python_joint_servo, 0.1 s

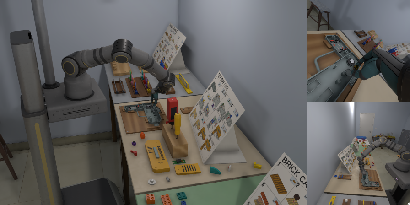R joints 44 64 39 87 1 57 -110, 455 -6 59, -11 6 -99, -5 100 7, 7, tips 13 25 104, 13 53 106, 6 37 56. Torso joints 580. Base. Camera -127 -1506 901, 32 83 -46, 93 -37 -1
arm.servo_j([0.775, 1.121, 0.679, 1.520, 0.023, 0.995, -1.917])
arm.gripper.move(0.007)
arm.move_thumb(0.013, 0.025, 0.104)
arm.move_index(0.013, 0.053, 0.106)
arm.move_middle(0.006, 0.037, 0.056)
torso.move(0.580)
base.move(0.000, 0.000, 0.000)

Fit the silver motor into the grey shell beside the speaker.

arm.servo_j([0.748, 1.175, 0.658, 1.469, 0.015, 1.008, -1.913])
arm.gripper.move(0.000)
arm.move_thumb(0.013, 0.032, 0.103)
arm.move_index(0.014, 0.046, 0.104)
